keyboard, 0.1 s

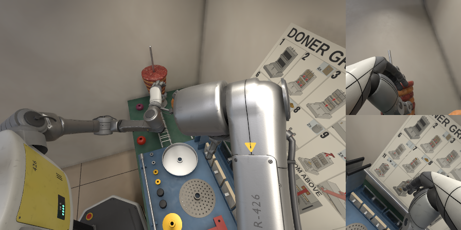R 126 389 233, 0 100 0, 88 0 47, 104, tips 9 -10 133, 25 112 135, 7 113 135, -11 113 131. L -75 624 741, 29 51 81, 25 78 -58, 33, tips 15 -26 134, 25 -75 135, 7 -75 135, -11 -76 132. Base. Camera 899, -3 75 66, 100 4 0

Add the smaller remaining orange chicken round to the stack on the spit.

L> d4 f4 s1 k4 e1 l2 x1
